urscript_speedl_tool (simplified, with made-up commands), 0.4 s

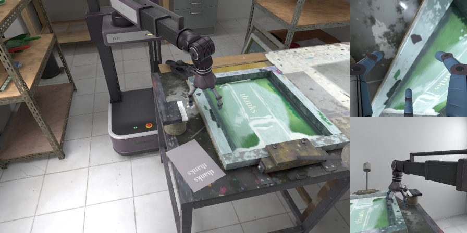R 122 624 784, 15 98 10, 97 -17 18, 124, tips 0 -70 147, 61 35 147, -60 35 146. Camera 678, -1 68 74, 100 2 0

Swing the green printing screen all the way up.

speedl(in_tool([-0.004, -0.007, 0.045, -0.02, 0.01, 0.00]), a=5)
rq_move(32)
set_thumb([0.000, 0.000, 0.000])
set_index([0.000, 0.000, 0.000])
set_middle([0.000, 0.000, 0.000])
